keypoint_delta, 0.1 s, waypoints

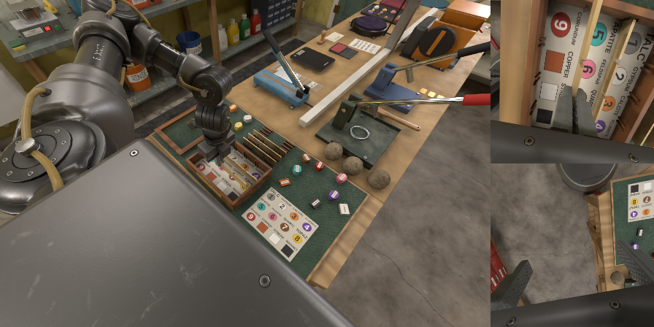R 340 266 -7, 0 100 0, -74 0 67, 110. L -87 583 411, -2 100 2, 70 0 71, 3. Base. Head 42 55. Camera 681, 0 82 57, 100 0 0

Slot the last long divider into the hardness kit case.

R500500499 L500499501498500496504500503 B500500500 E497499
